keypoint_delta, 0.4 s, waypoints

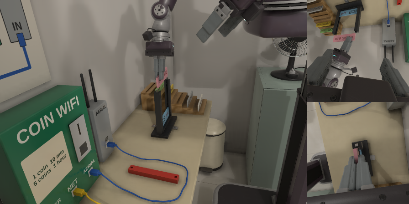R 4 245 772, -9 95 -29, -95 1 32, 5. L 151 79 583, -50 73 47, -70 -2 -71, 94. Camera 483, -3 41 91, 100 7 0

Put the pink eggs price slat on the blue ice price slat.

R502575504492497494501496491 L500500500501500499500500499
